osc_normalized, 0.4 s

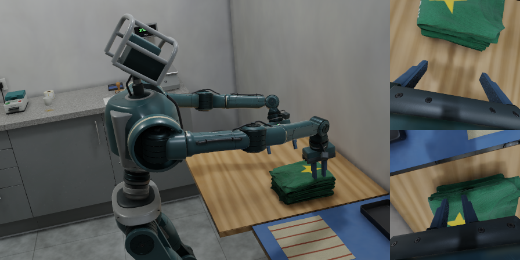R 646 -105 108, 5 7 -100, -100 -2 -5, 27. L 604 158 105, 0 -49 -87, -100 0 1, 109. Base. Camera -27 -1456 970, 15 91 -39, 97 -20 -11

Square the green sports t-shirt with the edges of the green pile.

[-0.005, 0.000, -0.050, 0.000, 0.000, 0.000, 0.51, 0.000, 0.000, 0.000, 0.000, 0.000, 0.000, -0.99, 0.000, 0.000, 0.000]
